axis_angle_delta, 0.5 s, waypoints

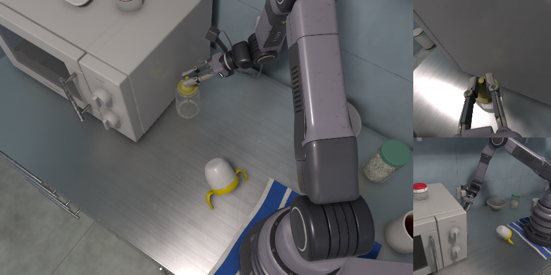R 395 259 143, -11 83 -54, 99 14 1, 12. Camera -160 180 874, 47 2 -88, 10 -100 2

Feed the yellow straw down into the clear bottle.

position: 0.0 -0.4 0.4; rotation: -0.81 0.57 -0.12 0.2; gripper: 5.3
